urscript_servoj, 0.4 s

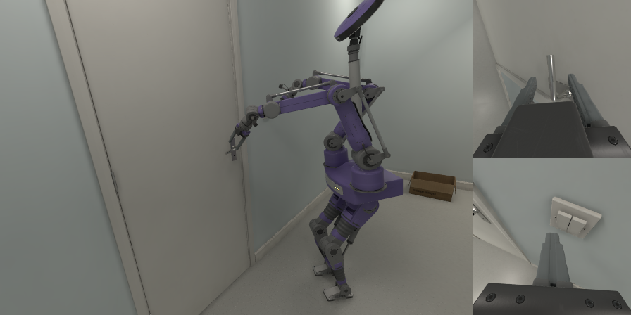R joints 37 -37 69 22 36 157, 316 -367 1211, 70 -31 -64, -41 -91 0, 0. L joints -12 18 91 25 50 47, 609 -37 1069, 46 -45 -77, 55 -54 64, 53. Torso joints 288. Camera 608 1229 1385, -1 -95 -30, -100 3 -8
servoj([0.6544, -0.6459, 1.2087, 0.3921, 0.6275, 2.7372]) # right
rq_move(255) # right
servoj([-0.2082, 0.3154, 1.5842, 0.4300, 0.8762, 0.8152]) # left
rq_move(86) # left
set_torso([0.288])

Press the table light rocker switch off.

servoj([0.6454, -0.5562, 1.2551, 0.3800, 0.6248, 2.7516]) # right
servoj([-0.2142, 0.3468, 1.6030, 0.4281, 0.8761, 0.8177]) # left
